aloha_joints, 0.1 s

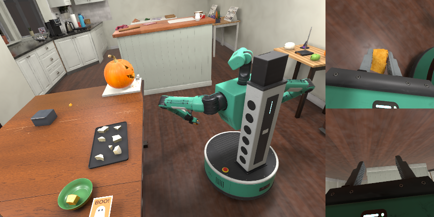R joints -34 76 -25 117 -28 -33 -80, 369 -454 295, 71 0 -71, 0 100 0, 70. L joints 79 33 -133 94 -40 4 -60, 526 94 285, 13 -64 -75, -92 -35 14, 31. Torso joints 240. Base. Camera -825 873 1489, 80 -25 -54, -37 -92 -12
[1.378, 0.576, -2.326, 1.633, -0.701, 0.072, -1.049, 0.28, -0.592, 1.318, -0.443, 2.043, -0.484, -0.577, -1.393, 0.64, 0.240, 0.000, 0.000, 0.000]

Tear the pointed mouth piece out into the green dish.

[1.370, 0.576, -2.322, 1.627, -0.692, 0.074, -1.063, 0.25, -0.587, 1.307, -0.443, 2.037, -0.481, -0.572, -1.405, 0.64, 0.262, 0.000, 0.000, 0.000]
